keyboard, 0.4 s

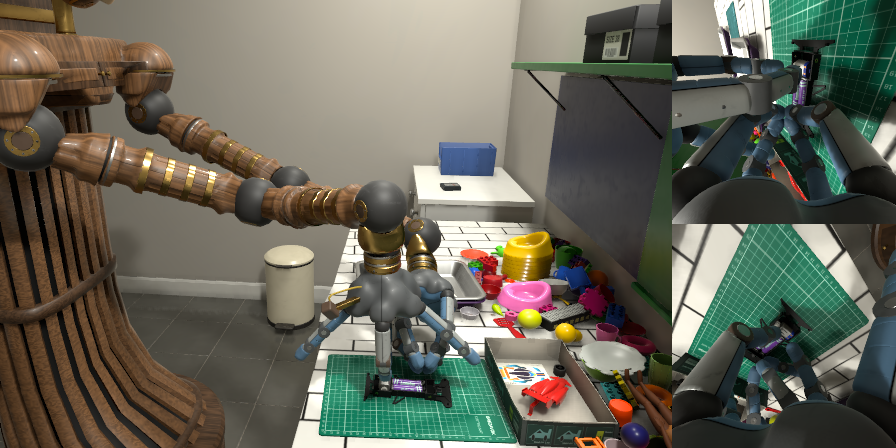R 84 494 732, 6 100 0, 13 0 99, 18, tips 0 -19 179, 146 0 158, 0 18 179, -146 0 158. L 151 492 739, -10 50 -86, -66 61 43, 6, tips 0 14 178, 11 1 178, 0 -12 178, -11 1 178. Camera 544, 0 31 95, 100 0 0

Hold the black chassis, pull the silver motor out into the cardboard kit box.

R> f3 L> f9 w1 x6
